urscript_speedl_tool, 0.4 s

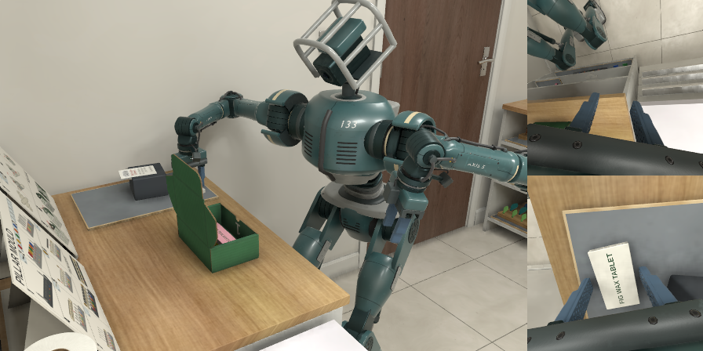R -253 684 1534, 0 100 0, -78 0 -63, 70. L 279 547 976, -19 97 17, 7 18 -98, 48. Base. Camera 709, -1 39 92, 100 1 0

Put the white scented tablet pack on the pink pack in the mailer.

speedl(in_tool([0.000, 0.000, 0.003, 0.00, 0.00, 0.00]), a=5) # right
rq_move(99) # right
speedl(in_tool([0.000, 0.000, 0.000, 0.00, 0.00, 0.00]), a=5) # left
rq_move(145) # left
set_base([0.000, 0.000, 0.000])
